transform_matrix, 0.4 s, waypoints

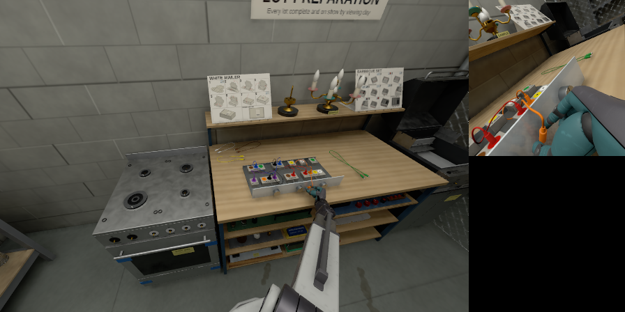R 598 -454 48, 91 19 -38, 21 -98 2, 7, tips 15 29 122, 15 66 123, 6 36 87, -8 31 78, -18 32 70. Base. Camera 37 150 826, 77 -18 -61, -23 -97 0
matrix: 0.370 0.207 0.906 0.598 0.093 -0.978 0.186 -0.454 0.924 0.015 -0.382 0.048; gripper: 0.007; thumb: 0.015 0.029 0.122; index: 0.015 0.066 0.123; middle: 0.006 0.036 0.087; ring: -0.008 0.031 0.078; little: -0.018 0.032 0.070
base: 0.000 0.000 0.000

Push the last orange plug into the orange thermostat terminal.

matrix: 0.370 0.207 0.906 0.598 0.093 -0.978 0.186 -0.454 0.924 0.015 -0.381 0.048; gripper: 0.000; thumb: 0.014 0.036 0.122; index: 0.016 0.063 0.122; ring: -0.008 0.031 0.077; little: -0.018 0.033 0.071
